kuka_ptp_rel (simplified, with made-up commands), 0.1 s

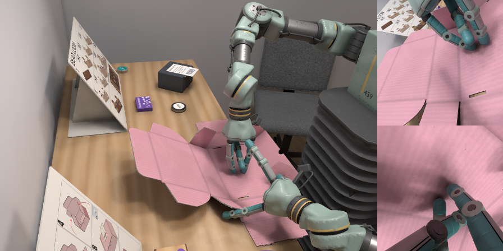R joints 102 17 -116 92 -89 64 138, 510 -1 23, 0 26 -97, -2 97 26, 29, tips 0 34 130, 12 12 155, -15 7 154. L joints 48 54 -60 104 -55 31 170, 528 106 81, 35 -92 -17, -89 -27 -36, 142, tips 0 109 127, 95 -55 129, -98 -56 127. Torso joints 262. Base. Camera 850 680 675, -21 -79 -57, -97 23 4

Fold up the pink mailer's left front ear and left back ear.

R: GRIP(34.3)
R: SET_middle({middle_x 1.6, middle_y -0.6, middle_z 0.6})
L: PTP_REL {A1 1.21, A2 0.00, A3 -1.87, A4 1.02, A5 1.14, A6 -0.61, A7 -3.25}
L: SET_middle({middle_x 0.4, middle_y 1.2, middle_z 0.3})
